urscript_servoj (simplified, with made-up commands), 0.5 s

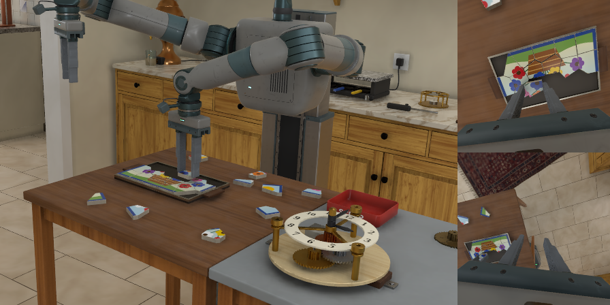R joints 117 53 -102 88 -74 100 62, 618 -401 283, 0 0 -100, -46 -89 0, 53. L joints 102 10 -112 103 -83 69 77, 528 -33 47, -1 0 -100, -22 -98 0, 48. Torso joints 657. Base. Camera 1874 923 607, -82 -50 -29, -53 85 4
right: servoj([2.0459, 0.9263, -1.7814, 1.5441, -1.2953, 1.7487, 1.0870])
right: rq_move(149)
left: servoj([1.7726, 0.1732, -1.9471, 1.8010, -1.4421, 1.1981, 1.3472])
left: rq_move(159)
set_torso([0.657])
set_base([0.000, 0.000, 0.0000])

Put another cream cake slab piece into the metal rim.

left: servoj([1.7644, 0.1419, -1.9443, 1.7690, -1.4429, 1.1974, 1.3795])
left: rq_move(168)
set_base([0.000, 0.000, -0.0002])
